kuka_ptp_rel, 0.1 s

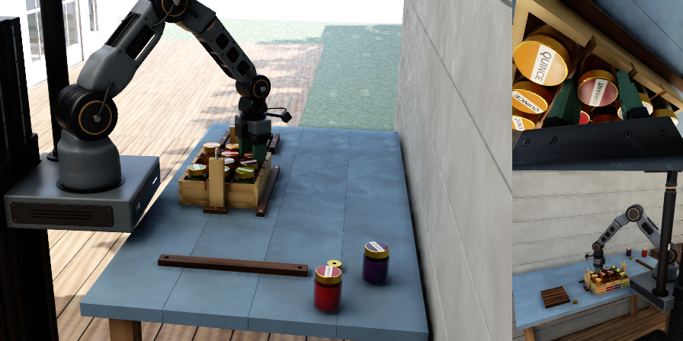R joints -40 35 104 0 41 -2, 410 291 892, 0 0 -100, 66 -75 0, 48. Torso joints 513. Base. Camera 562 -1474 1492, -8 94 -34, 100 8 1

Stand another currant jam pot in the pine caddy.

PTP_REL {A1 0.01, A2 -0.07, A3 0.08, A4 0.00, A5 -0.03, A6 -0.01}
GRIP(62.5)
